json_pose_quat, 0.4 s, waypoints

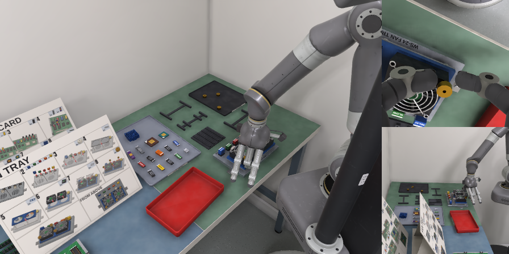R 337 164 71, 0 1 -100, -77 64 0, 19, tips 0 -21 157, 30 124 157, 0 21 160, -30 124 157. Base. Camera -385 576 885, 75 -19 -63, -27 -96 -3
{"arm": {"position": [0.337, 0.164, 0.071], "rotation": [0.003, -0.426, 0.905, 0.002], "gripper": 0.019, "thumb": [0.000, -0.021, 0.157], "index": [0.030, 0.124, 0.157], "middle": [0.000, 0.021, 0.160], "ring": [-0.030, 0.124, 0.157]}, "base": [0.000, 0.000, 0.000]}

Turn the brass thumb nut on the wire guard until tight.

{"arm": {"position": [0.372, 0.175, 0.071], "rotation": [0.002, -0.426, 0.905, 0.001], "gripper": 0.021, "thumb": [0.000, -0.023, 0.157], "index": [0.030, 0.124, 0.158], "middle": [0.000, 0.022, 0.160]}}
